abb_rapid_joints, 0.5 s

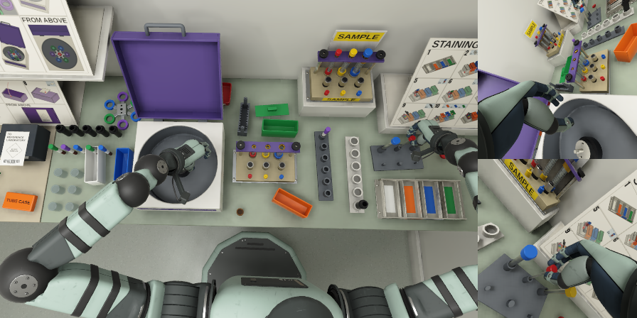R joints 144 58 19 89 33 -10 -61, 548 -444 123, -1 0 -100, 100 2 -1, 10, tips 13 26 105, 20 48 106, 5 50 106, -8 34 55. L joints 162 57 35 128 41 -16 -56, 427 201 214, 0 -1 -100, -78 63 -1, 34, tips 13 -16 104, 20 -63 105, 5 -63 106, -8 -34 55. Torso joints 666. Base. Camera 228 81 1036, 25 1 -97, 4 -100 0
T_ROB_R: MoveAbsJ [144.3,58.2,18.5,89.4,33.2,-10.5,-60.5], vmax, fine, tool0;
T_ROB_R: g_MoveTo 10.3;
T_ROB_R: Set_thumb [12.6,25.7,104.7];
T_ROB_R: Set_index [20.1,47.6,105.9];
T_ROB_R: Set_middle [5.3,49.6,105.5];
T_ROB_R: Set_ring [-8.0,33.8,55.2];
T_ROB_L: MoveAbsJ [161.8,56.5,35.0,127.9,41.4,-16.0,-56.2], vmax, fine, tool0;
T_ROB_L: g_MoveTo 34.1;
T_ROB_L: Set_thumb [13.0,-16.1,104.4];
T_ROB_L: Set_index [20.0,-62.7,105.2];
T_ROB_L: Set_middle [5.4,-62.8,105.6];
T_ROB_L: Set_ring [-8.2,-34.2,55.1];
Set_torso [666.4];
Set_base [0.0,0.0,0.0];

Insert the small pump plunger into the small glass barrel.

T_ROB_R: MoveAbsJ [153.2,53.7,18.6,87.9,40.3,-17.7,-58.8], vmax, fine, tool0;
T_ROB_R: g_MoveTo 0.0;
T_ROB_R: Set_thumb [13.7,32.1,103.6];
T_ROB_R: Set_index [19.8,46.1,105.4];
T_ROB_R: Set_middle [5.3,46.1,103.9];
T_ROB_R: Set_ring [-8.0,33.9,51.2];
T_ROB_L: g_MoveTo 34.5;
T_ROB_L: Set_thumb [12.9,-15.7,104.9];
T_ROB_L: Set_index [19.9,-63.1,105.0];
T_ROB_L: Set_middle [5.4,-63.5,105.4];
T_ROB_L: Set_ring [-8.1,-34.2,55.2];
